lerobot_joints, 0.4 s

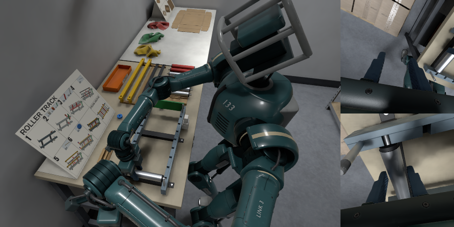R joints 79 -8 -87 59 -90 91 79, 442 110 60, -20 3 -98, -22 -98 2, 37. L joints 111 64 -98 99 101 -99 35, 448 344 231, 0 0 -100, 0 -100 0, 45. Torso joints 379. Base. Camera 311 565 843, -1 -71 -70, -100 1 0
{"right_j1.pos": 79.1, "right_j2.pos": -8.4, "right_j3.pos": -87.3, "right_j4.pos": 58.7, "right_j5.pos": -90.0, "right_j6.pos": 91.1, "right_j7.pos": 79.4, "right_grip.pos": 34, "left_j1.pos": 110.9, "left_j2.pos": 63.7, "left_j3.pos": -97.9, "left_j4.pos": 98.8, "left_j5.pos": 100.8, "left_j6.pos": -99.5, "left_j7.pos": 35.4, "left_grip.pos": 41, "t1.pos": 379.0, "forward.pos": 0.0, "left.pos": 0.0, "turn_left.pos": 0.0}

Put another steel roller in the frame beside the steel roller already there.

{"right_j1.pos": 80.7, "right_j2.pos": -7.9, "right_j3.pos": -86.4, "right_j4.pos": 59.9, "right_j5.pos": -89.1, "right_j6.pos": 92.5, "right_j7.pos": 80.2, "right_grip.pos": 40, "left_j1.pos": 110.9, "left_j2.pos": 63.7, "left_j3.pos": -97.9, "left_j4.pos": 98.8, "left_j5.pos": 100.8, "left_j6.pos": -99.5, "left_j7.pos": 35.4, "left_grip.pos": 41, "t1.pos": 379.1, "forward.pos": 0.1, "left.pos": 0.1, "turn_left.pos": 0.0}
